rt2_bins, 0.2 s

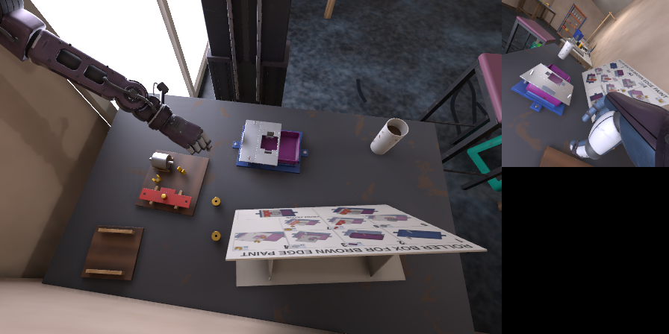R 265 -80 104, 5 20 -98, 26 94 21, 21, tips 13 16 104, 13 63 105, 5 37 63, -9 34 56, -18 33 50. Base. Camera 575 107 694, -41 -7 -91, -14 99 -1

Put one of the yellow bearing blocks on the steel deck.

0 145 105 118 110 133 113 214 128 135 126 129 119 126 128 128 127 128 128 127 128 128 127 128 128 128
